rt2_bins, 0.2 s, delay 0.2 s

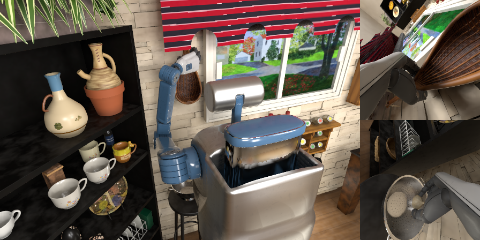R 509 74 847, 41 0 -91, 0 100 0, 30, tips 21 31 177, 22 102 178, 9 63 91, -14 61 81, -31 59 73. L 653 6 1621, 97 -15 16, 15 99 -1, 46, tips 18 -29 176, 30 -99 178, 6 -94 177, -18 -94 173, -40 -94 155. Camera -627 396 1904, 86 -22 -46, -27 -96 -6

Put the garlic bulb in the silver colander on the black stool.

0 127 129 101 128 128 128 227 128 128 128 128 128 128 128 128 128 128 128 128 128 128 128 128 127 128 128 128 128 162 128 129 128 128 127 128 128 126 128 128 127 128 128 126 128
